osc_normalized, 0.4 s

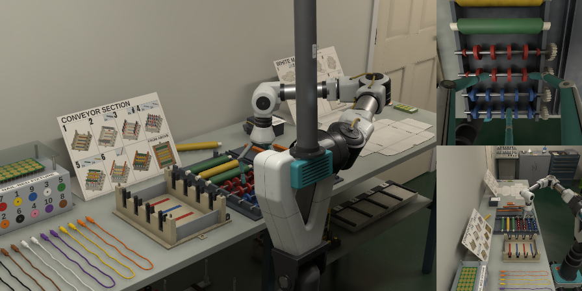R 445 -310 60, 0 0 -100, -52 -86 0, 107, tips 0 -60 200, 52 30 200, -52 30 200. Base. Camera -913 1143 1033, 68 -62 -39, -68 -74 1

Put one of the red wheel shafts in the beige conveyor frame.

[0.000, -0.002, -0.028, 0.000, 0.000, 0.000, -0.23, 0.000, 0.000, 0.000, 0.000, 0.000, 0.000, 0.000, 0.000, 0.000, 0.000, 0.000, 0.000]
